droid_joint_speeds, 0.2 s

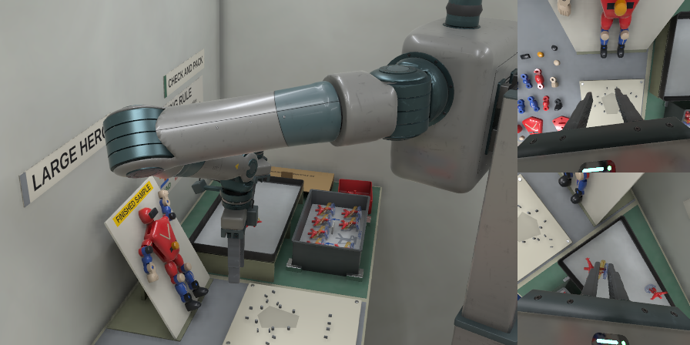R joints 52 12 -71 101 -132 99 8, 542 36 154, 11 6 -99, 93 -37 8, 19. L joints 86 52 -124 133 -119 66 -63, 394 259 151, 0 0 -100, 47 -89 0, 54. Torso joints 886. Base. Camera -278 1175 907, 51 -75 -41, -82 -57 2

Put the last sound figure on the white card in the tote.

[0.05, 0.31, -0.17, 0.38, 0.32, 0.05, 1.70, 0.89, 0.00, 0.00, 0.00, 0.00, 0.00, 0.00, 0.00, 0.58, 0.001, 0.000, 0.000, 0.00]
